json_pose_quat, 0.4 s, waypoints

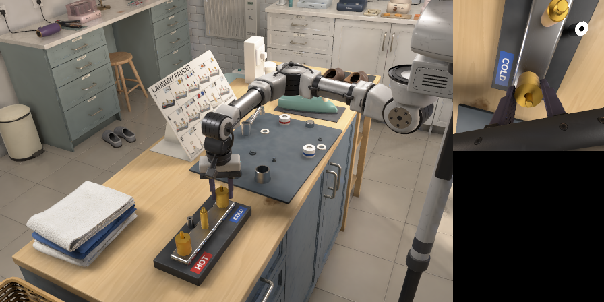R 642 332 91, 0 0 -100, 85 53 -1, 37. Base. Camera 106 1108 838, 46 -70 -54, -85 -52 -5
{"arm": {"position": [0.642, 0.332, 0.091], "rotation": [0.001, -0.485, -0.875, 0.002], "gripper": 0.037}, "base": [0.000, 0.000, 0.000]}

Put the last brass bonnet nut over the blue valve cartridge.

{"arm": {"position": [0.642, 0.332, 0.090], "rotation": [-0.002, -0.816, -0.579, 0.003], "gripper": 0.027}}
